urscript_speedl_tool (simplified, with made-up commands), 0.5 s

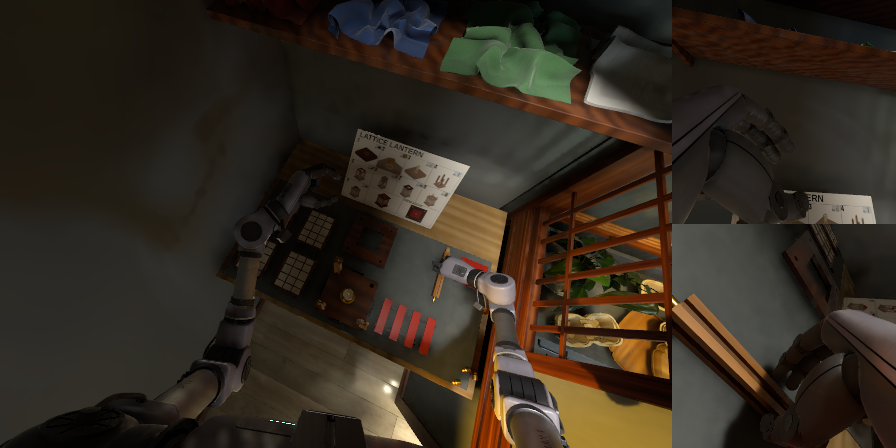R 419 912 164, 14 94 31, -92 0 40, 33, tips 15 22 124, 23 71 126, 5 70 126, -11 40 66, -27 37 60. L -5 512 297, 87 44 24, -7 59 -81, 38, tips 15 -21 124, 23 -73 125, 5 -74 126, -11 -40 66, -27 -38 59. Base. Camera 949, 0 93 36, 100 0 0

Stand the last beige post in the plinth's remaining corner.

right: speedl(in_tool([0.001, 0.001, 0.014, 0.00, 0.00, 0.00]), a=5)
right: rq_move(243)
right: set_thumb([0.000, 0.017, 0.002])
right: set_index([-0.002, -0.020, 0.000])
right: set_middle([0.000, -0.020, 0.000])
right: set_ring([0.000, 0.000, 0.000])
right: set_little([0.000, 0.000, 0.000])
left: speedl(in_tool([0.000, 0.000, 0.000, 0.00, 0.00, 0.00]), a=5)
left: rq_move(155)
left: set_thumb([0.000, 0.000, 0.000])
left: set_index([0.000, 0.000, 0.000])
left: set_middle([0.000, 0.000, 0.000])
left: set_ring([0.000, 0.000, 0.000])
left: set_little([0.000, 0.000, 0.000])
set_base([0.000, 0.000, 0.000])
